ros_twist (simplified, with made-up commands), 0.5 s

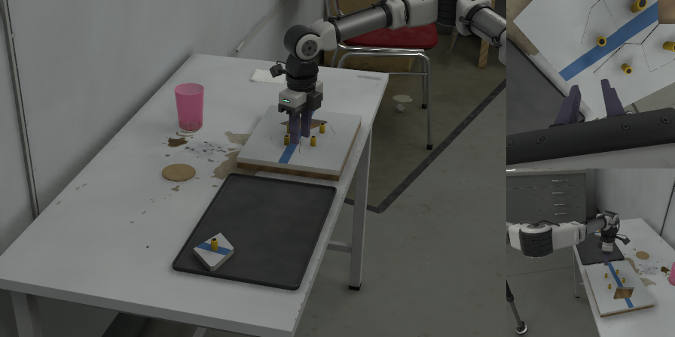R 759 100 835, 0 -1 -100, -2 -100 1, 32. Base. Camera -168 1555 1701, 52 -71 -48, -81 -59 0

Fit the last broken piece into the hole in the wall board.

twist: {linear: {x: -0.037, y: 0.233, z: -0.001}, angular: {x: 0.00, y: -0.01, z: -0.05}}
gripper: {position: 0.032}
cmd_vel: {linear: {x: 0.000, y: 0.000}, angular: {z: 0.000}}
